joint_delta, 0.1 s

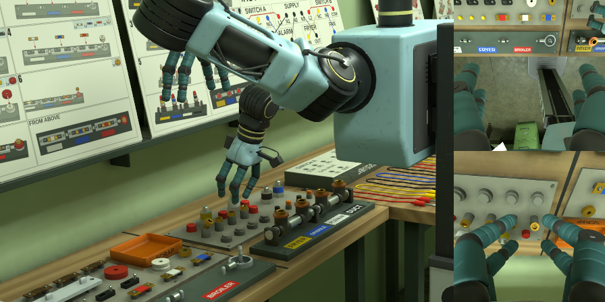R joints 80 26 -97 109 59 -78 -8, 458 -25 113, 32 5 -94, -10 99 2, 29, tips 19 -22 131, 19 23 131, -19 23 131, -19 -22 131. L joints 142 56 -110 118 -54 98 -30, 359 203 388, 0 0 -100, 0 -100 0, 112, tips 19 66 131, 19 -66 131, -19 -66 131, -19 66 131. Torso joints 735. Base. Camera -544 1279 597, 60 -77 -23, -79 -60 -5

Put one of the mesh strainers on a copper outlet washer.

R500482462478368548530501t500499500i500500500m500500500r500500500 B500500500
